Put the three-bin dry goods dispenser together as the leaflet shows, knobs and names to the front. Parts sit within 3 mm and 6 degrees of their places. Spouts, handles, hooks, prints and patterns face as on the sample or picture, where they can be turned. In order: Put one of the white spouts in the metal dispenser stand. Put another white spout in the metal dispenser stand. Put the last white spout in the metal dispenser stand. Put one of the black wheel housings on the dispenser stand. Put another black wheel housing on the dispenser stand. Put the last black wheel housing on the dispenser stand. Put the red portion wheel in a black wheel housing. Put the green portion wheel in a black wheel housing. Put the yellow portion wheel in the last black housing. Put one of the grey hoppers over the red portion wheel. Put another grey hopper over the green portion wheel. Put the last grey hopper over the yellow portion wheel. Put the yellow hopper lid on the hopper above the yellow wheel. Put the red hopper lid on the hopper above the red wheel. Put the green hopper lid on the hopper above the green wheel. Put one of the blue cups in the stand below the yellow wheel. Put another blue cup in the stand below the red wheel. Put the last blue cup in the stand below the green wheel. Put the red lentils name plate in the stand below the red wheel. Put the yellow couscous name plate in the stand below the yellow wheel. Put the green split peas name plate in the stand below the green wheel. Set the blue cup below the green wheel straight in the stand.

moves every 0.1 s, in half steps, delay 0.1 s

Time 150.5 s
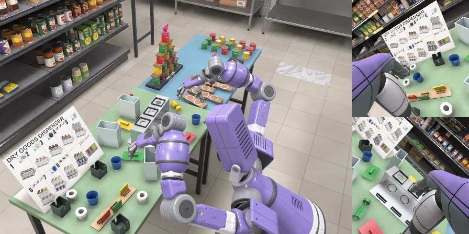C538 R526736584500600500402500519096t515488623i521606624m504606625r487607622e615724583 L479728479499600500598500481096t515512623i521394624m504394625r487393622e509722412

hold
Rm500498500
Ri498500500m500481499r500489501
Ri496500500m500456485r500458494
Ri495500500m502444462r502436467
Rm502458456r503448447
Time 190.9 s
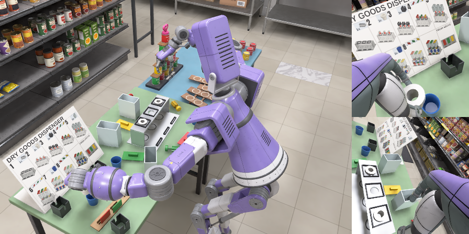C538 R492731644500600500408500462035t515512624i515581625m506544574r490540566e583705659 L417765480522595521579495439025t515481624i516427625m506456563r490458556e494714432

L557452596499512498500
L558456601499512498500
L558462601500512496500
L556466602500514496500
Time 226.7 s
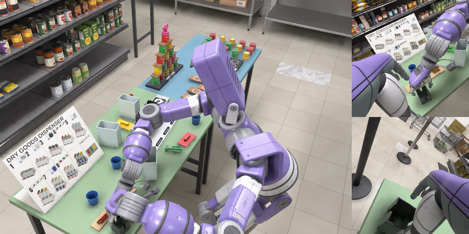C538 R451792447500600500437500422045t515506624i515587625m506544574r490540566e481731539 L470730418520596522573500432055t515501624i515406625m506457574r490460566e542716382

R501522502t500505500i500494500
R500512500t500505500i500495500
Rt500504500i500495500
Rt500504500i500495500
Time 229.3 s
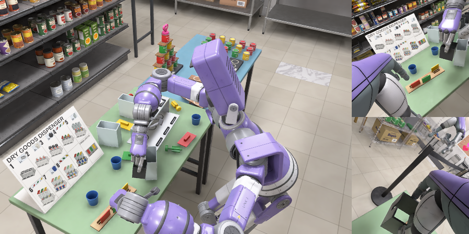C538 R473749493489599489504489401034t515513624i515579625m506545563r490542556e495710596 L469731418520596522573500432055t515501624i515406625m506457574r490460566e542716382

R540444583497468502500
R533454569498474501500
R523470545497482499500
R511482526497488499500
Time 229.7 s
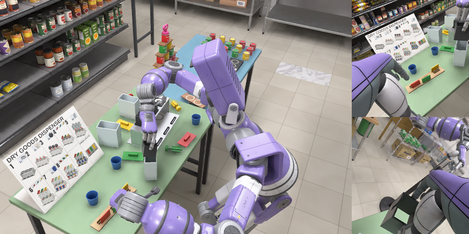C538 R482737510490598483526486405034t515513624i515579625m506545563r490542556e506709606 L470730418520596522573500432055t515501624i515406625m506457574r490460566e542716382

R503492512
R500498504
R500500500502500499500
hold
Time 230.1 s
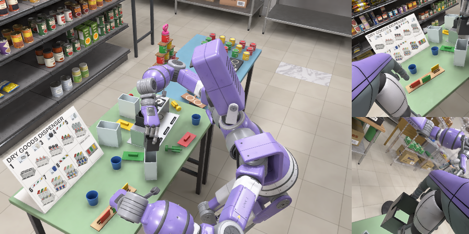C538 R482736512491598482529485405034t515513624i515579625m506545563r490542556e506709607 L469730418520596522573500432055t515501624i515406625m506457574r490460566e542716382

hold
B502497495
B504493487
B507488478
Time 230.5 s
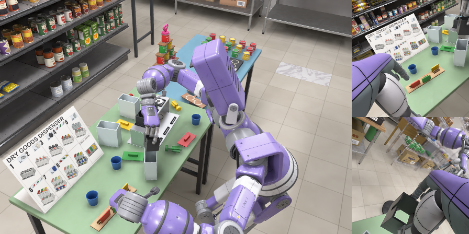C538 R481736514490598483527486405034t515513624i515579625m506545563r490542556e507709609 L467730421520596521572501431055t515501624i515406625m506457574r490460566e539716384

B510482470
B512477462
B514474455
B516470449
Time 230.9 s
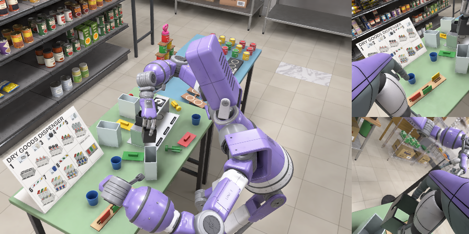C538 R476736534488598484516486402034t515513624i515579625m506545563r490542556e513709626 L452730443522596519564500423055t515501624i515406625m506457574r490460566e519716398

B518467444
B518465441
B519463436
B519463436
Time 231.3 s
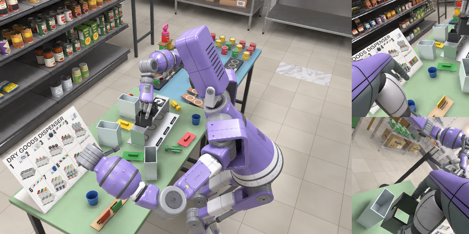C538 R473736562486598486501486401034t515513624i515579625m506545563r490542556e525709650 L435731476525596515551500414055t515501624i515406625m506457574r490460566e490716425

B520462435
B519463437
B518465441
B517467444
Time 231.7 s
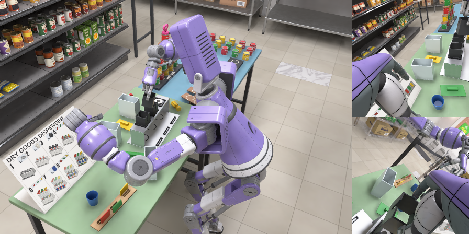C538 R476736602483598489479486403034t515513624i515579625m506545563r490542556e544709674 L420731526528596509531500405055t515501624i515406625m506457574r490460566e466716459

B516470449
B514474455
B512478461
B510482468
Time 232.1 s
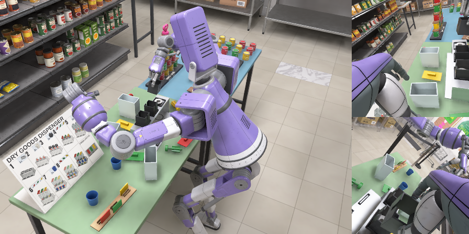C538 R483736627482598492466486407034t515513624i515579625m506545563r490542556e560709688 L417731560529596505517500401055t515501624i515406625m506457574r490460566e452716487

B508487477
B505492486
B502497494
hold
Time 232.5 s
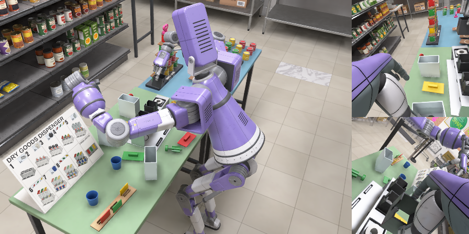C538 R486736635482598492461486409034t515513624i515579625m506545563r490542556e566709692 L416731572529596503512500401055t515501624i515406625m506457574r490460566e448716497

hold
hold
hold
R500512500
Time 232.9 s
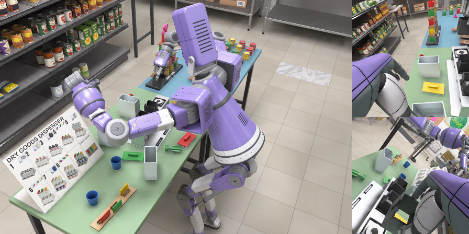C538 R486736635482598493461486409034t515513624i515579625m506545563r490542556e566709692 L417730571529596504512500401055t515501624i515406625m506457574r490460566e449716497

R500526500
R500550500
R499570498
R499578498
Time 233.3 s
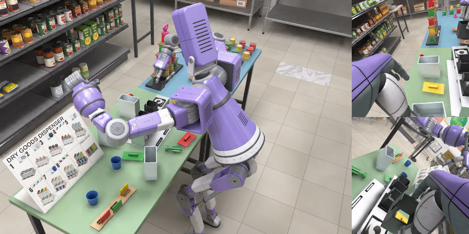C538 R486744635482598493461486409034t515513624i515579625m506545563r490542556e567713692 L417730571529596504512500401055t515501624i515406625m506457574r490460566e449716497

R500574500500498500500
R500554500
R500534500
R500516500
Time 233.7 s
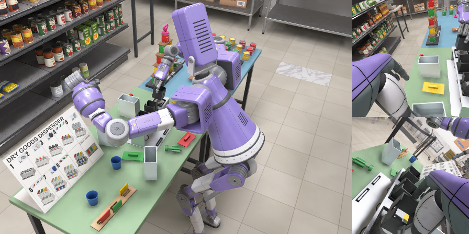C538 R486759635482598492462486409034t515513624i515579625m506545563r490542556e568717692 L417730571529596504512500401055t515501624i515406625m506457574r490460566e449716497

hold
hold
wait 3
R499498498
hold
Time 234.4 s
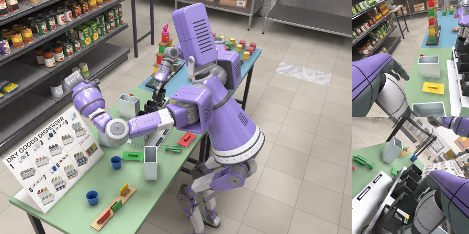C538 R486759635482598492462486409034t515513624i515579625m506545563r490542556e568718692 L417730571529596504512500401055t515501624i515406625m506457574r490460566e449716497

R499500498
hold
hold
R502508499
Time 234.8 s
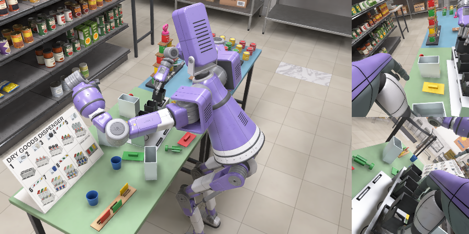C538 R486759634482598492462486409034t515513624i515579625m506545563r490542556e568718692 L417730571529596504512500401055t515501624i515406625m506457574r490460566e449716497

R502516499
R500516500e497496499
R501510502e500496500
R504506502
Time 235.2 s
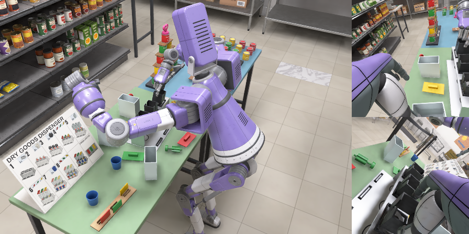C538 R486762634482598492462486409034t515513624i515579625m506545563r490542556e568718692 L417731571529596504512500401055t515501624i515406625m506457574r490460566e449716497

R506506501502500499500
R499508498505500492500
R491512496507498484500
R482512494510498478500
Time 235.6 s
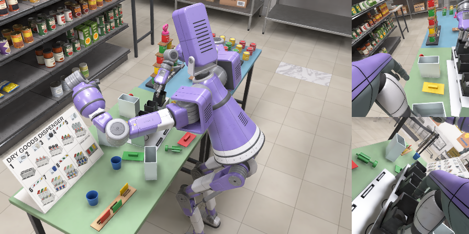C538 R486764634488599495462491408034t515513624i515579625m506545563r490542556e564718692 L417730571529596504512500401055t515501624i515406625m506457574r490460566e449716497

R481510493510500475500
R487506494507500481500
hold
Rt499515498r500501500
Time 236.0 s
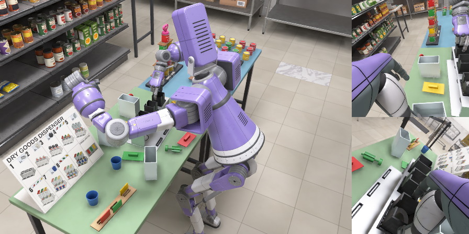C538 R484766633501600500462501408034t515513624i515579625m506545563r490542556e555718691 L416730571529596504512500401055t515501624i515406625m506457574r490460566e448716497

hold
R500500500t500511499i502488499
R500502500t501504500i501496500
Rt501499500i500501500r500499500
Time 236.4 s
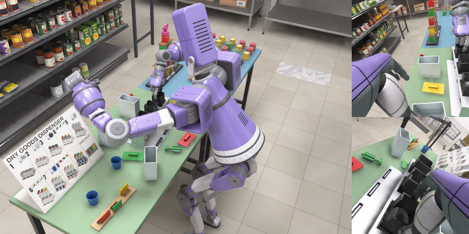C538 R484766633500600500462500408035t514512624i515579626m506545563r490543556e555718691 L417730571529596504512500401055t515501624i515406625m506457574r490460566e448716497

R500502500i499501500
R500500500t500498500i499502500
R500492500t501498500i500502500
R500478500t500494500i500506500m500500502r500499502
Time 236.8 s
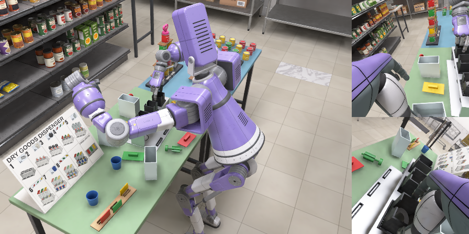C538 R484765633500600500462500408038t515510624i515582626m506545563r490542556e555718691 L417730571529596504512500401055t515501624i515406625m506457574r490460566e448716497

R500458500500504500500t500490500i500511500m500499505r500499505
R498446501500508500500t500490500i500512500m500500506r500499506
R496450505500512500500m500500506r500499506
R489464512500516500500m500500506r500499505
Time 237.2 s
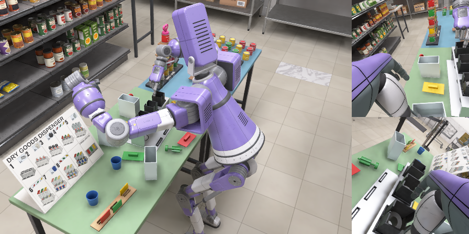C538 R484755634500600500456500410054t515500624i515594626m506544569r490541562e555714692 L417730571529596504512500401055t515501624i515406625m506457574r490460566e448716497

R471490530500520500500m500499505r500499504e497488499
R455512549500526500500e494496499
R441534565500530500500e490506499
R431550575500532500500
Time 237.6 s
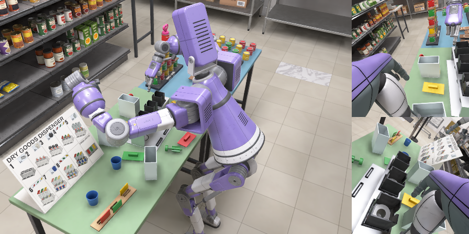C538 R474757643501600500440500420055t515499624i515595626m506543574r490540566e554714692 L417731571529596504512500401055t515501624i515406625m506457574r490460566e449716497

R427556580501532502500
R427556580501532502500
R426558579501532502500
R424560582501534502500
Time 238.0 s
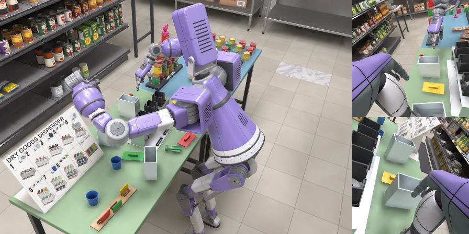C538 R458769661501600499422500437055t515499624i515595626m506543574r490540566e547719690 L417730571529596504512500401055t515501624i515406625m506457574r490460566e448716497

R427558580501534502500e453518485
R430556576501532502500
R438550567503528501500
R448542553503522501500
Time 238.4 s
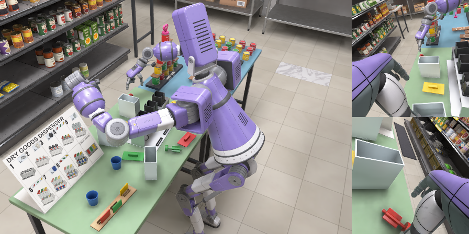C538 R443781677501600499410501457055t515499624i515595626m506543574r490540566e536724686 L417731571529596504512500401055t515501624i515406625m506457574r490460566e449716497

R462528538501516502500
R479516523501510502500
R490508511
hold
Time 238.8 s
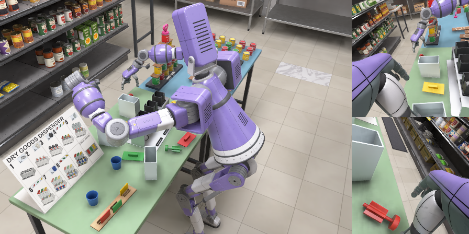C538 R437785683500600499407500464055t515499624i515595626m506543574r490540566e530726683 L417730571529596504512500401055t515501624i515406625m506457574r490460566e449716497

hold
hold
R500506500t500503500i500499500
R500516500t500509500i500493500
R500528500t500511500i500490500
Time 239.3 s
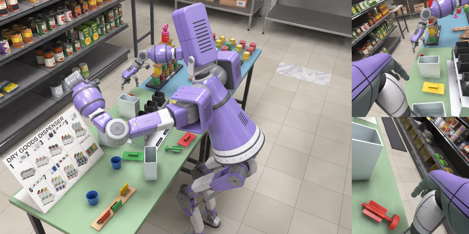C538 R437787683500600500407500464051t515502624i515593626m506543574r490540566e530727682 L417730571529596504512500401055t515501624i515406625m506457574r490460566e449716497

R500534500t500505500i500491500
R499530498t500504500i500497500
R500520500t500501500
R500510500t500506500i500496500m500500499r500501499
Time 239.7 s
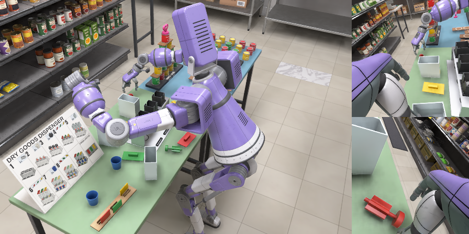C538 R437793683500600500407500464040t515509624i515585626m506543574r490540566e529730681 L417730571529596504512500401055t515501624i515406625m506457574r490460566e449716497

Rt500501500i500499500m500500501r500500501
R500500500t500503500i500498500m500501500r500500501
Rt500499500i500501500m500500501
R500500500t500501500i500498500
R500508500t500504500i500496500
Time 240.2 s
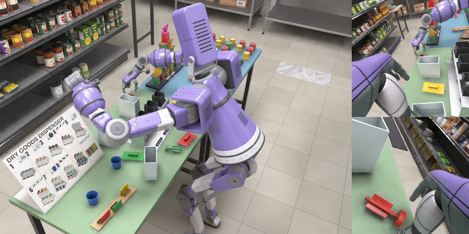C538 R437794683500600500407500464037t515512624i515583626m506544574r490540566e529731681 L417730571529596504512500401055t515501624i515406625m506457574r490460566e449716497

R500520500
R502530499t500504500i500495500e497508495
R500534500t500504500i500494500
R500528500t500504500i500494500
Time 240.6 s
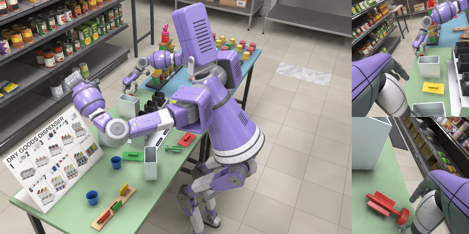C538 R437799683500600500407500464029t515516624i515577626m506543575r490540566e528733680 L417730571529596504512500401055t515501624i515406625m506457574r490460566e449716497

R500522500t500504500i500493500
R500512500t500504500i500493500
Rt500504500i500493500
Rt500504500i500493500
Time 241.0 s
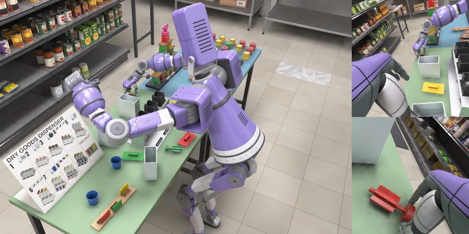C538 R437802683500600500407500464020t515521624i515569626m506543575r490540566e528734679 L417730571529596504512500401055t515501624i515406625m506457574r490460566e449716497

Rt500504500i500493500
Ri500494498m500500499 L499500498
Rt501510498i502489497m500500497r500501498 L495500491
Rt502517496i503484495r500500497 L488500481500498500500
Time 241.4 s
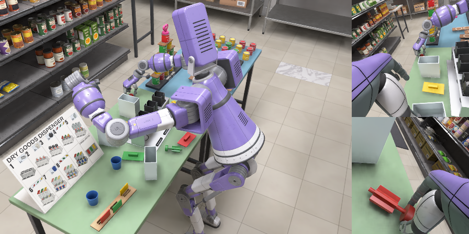C538 R437802683500600500407500464019t515521625i515566626m506544574r490540566e528734679 L416730570529596504512500401055t515501624i515406625m506457574r490460566e449716497

Rt502519495i503484495m500500497 L479500462
Rt501520495i502482494m500500497r500500497 L468500445500496500500
R500492500500502500500t501519495m500500497r500500497 L465500439
R500480500500506500500t501518496m500500497 L465500444500496500500
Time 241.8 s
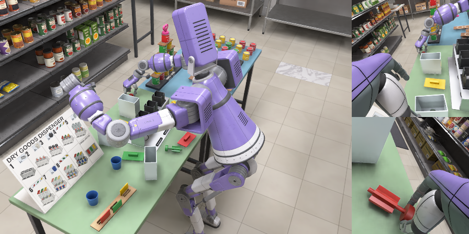C538 R437802683500600500406500465017t515523624i515566626m506544570r490540562e528734679 L410731560529596505514500401055t515501624i515406625m506457574r490460566e450715494

R500460500500512500500m500500497r500500497 L474500457
R500442500500518500500 L486500473
R500418500498530501500m500500497r500501497 L494500487
R500400500497540499500e523432526
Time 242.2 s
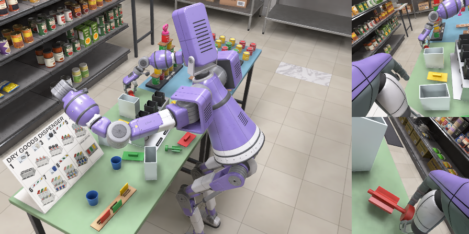C538 R437792683500600500403500475017t515522624i515565625m507544567r490540559e533727683 L406730553529596505516501401055t515501624i515406625m506457574r490460566e451715493

R500390496497548499500m500500497r500501498
R500390488497552499500
R498400473497554499500
R494412457496556500500m500501499r500501499
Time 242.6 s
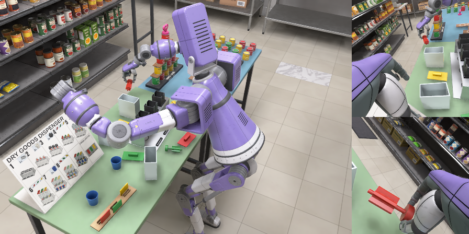C538 R437769681499600499401500511017t515522624i515565625m507544564r490542557e536713687 L406730553529596505516500401055t515501624i515406625m506457574r490460566e451715493

R490432431496558500500
R488452409497556499500e449462475
R487470395497554499500e433470464
R487480388497552502500e421478452
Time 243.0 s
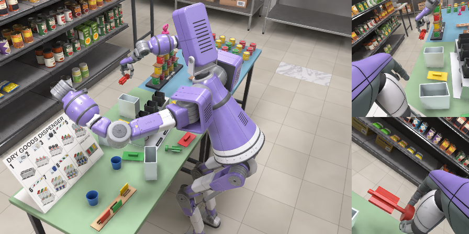C538 R435755665498600497414500551018t515522624i515565625m507545563r490542556e526705682 L406730553529596505516500401055t515501624i515406625m506457574r490460566e451715493

R487486388498550501500e416482441
R486482386498552501500e409482425
R486484386498552501500e412490415
R488484390498548501500e420490409
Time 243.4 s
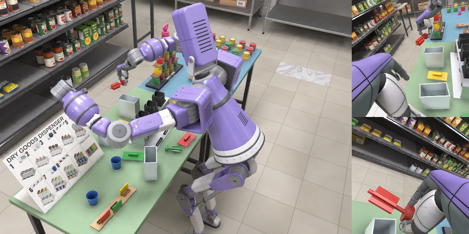C538 R432751636495600497445500583018t515522624i515565625m507545563r490542556e507702666 L406730553529596505516500401055t515501624i515406625m506457574r490460566e451715493

R491486406498542501500e434492412
R493488424498534501500e453484423
R493492448498522501500e470480443
R496496467500514500500e481482462
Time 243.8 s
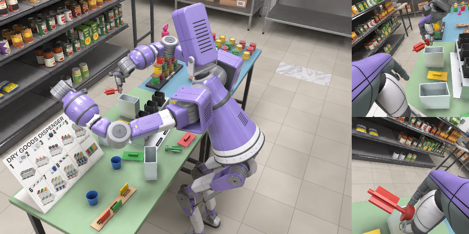C538 R431748619493600498468500595018t515522624i515565625m507545563r490542556e496698649 L406730553529596505516500401055t515501624i515406625m506457574r490460566e451714493

R499500487500506500500
hold
hold
R500502500500500500500
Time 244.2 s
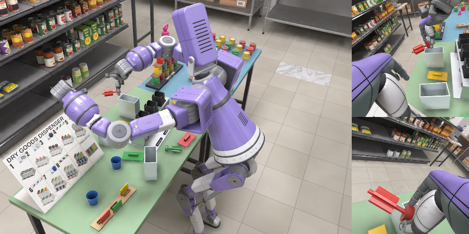C538 R431748618493600498470500596018t515522624i515565625m507545563r490542556e495697647 L406730553529596505516500401055t515501624i515406625m506457574r490460566e451715493

hold
hold
L499500498
hold
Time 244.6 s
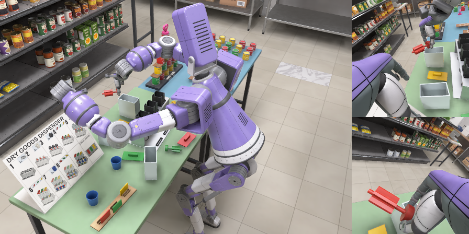C538 R430748618493600498471500596018t515522624i515565625m507545563r490542556e495697647 L406731553529596505516500401055t515501624i515406625m506457574r490460566e451715493

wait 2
B499501499
B497504496
B494507492
B492511487
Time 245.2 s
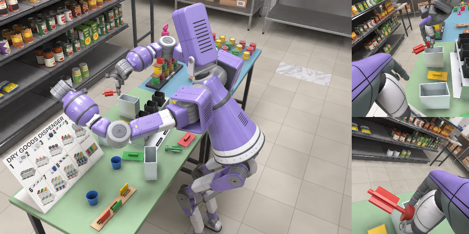C538 R431748617493600498472500596018t515522624i515565625m507545563r490542556e497697646 L406731553529596505515500401055t515501624i515406625m506457574r490460566e450715492

R502498499 B489515483
B486519479
B484522476
B482525472
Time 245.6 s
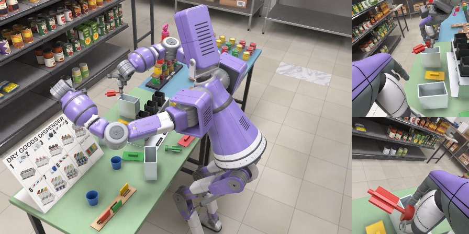C538 R437748615493600499478500597018t515522624i515565625m507545563r490542556e503697640 L407731553529596503508500400055t515501624i515406625m506457574r490460566e447715489

B479528468
B478530466
B476533463
B475535461
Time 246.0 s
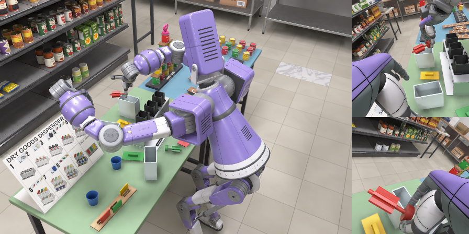C538 R445748612493600499488500599018t515522624i515565625m507545563r490542556e514697629 L409730552529596500498500400055t515501624i515406625m506457574r490460566e442715485

B474536459
B473537457
B472538456
B472539456
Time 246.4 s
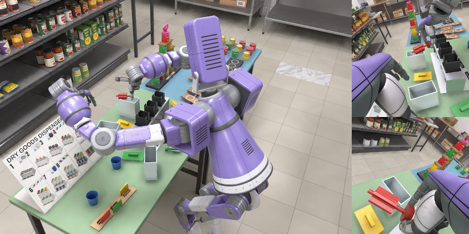C538 R453748607493600500500500600018t515522624i515565625m507545563r490542556e525697614 L411731552529596496487500401055t515501624i515406625m506457574r490460566e435715481

R499500498 B473539457
B473539457
B472539456
B473536458
